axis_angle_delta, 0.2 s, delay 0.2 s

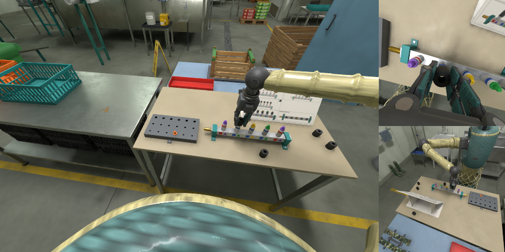R 665 -169 102, 0 1 -100, 0 -100 -1, 31. Base. Camera 128 11 618, 66 10 -74, 15 -99 0

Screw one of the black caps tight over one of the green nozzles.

position: 0.0 0.1 -0.9; rotation: -0.72 -0.68 0.13 0.1; gripper: 2.0
base: 0.0 0.0 0.0
